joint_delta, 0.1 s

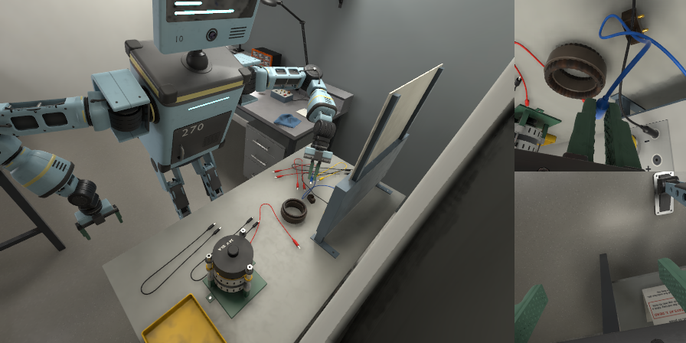R joints 86 109 -147 130 -164 32 -120, 30 -447 716, -1 2 -100, 0 100 2, 110. L joints 114 72 -112 113 97 -38 -26, 477 284 897, 30 -49 -82, 86 51 1, 10. Torso joints 443. Base. Camera 809 -444 1563, -50 56 -66, 69 72 9

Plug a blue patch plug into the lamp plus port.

L503490493540315528787490 B500500500
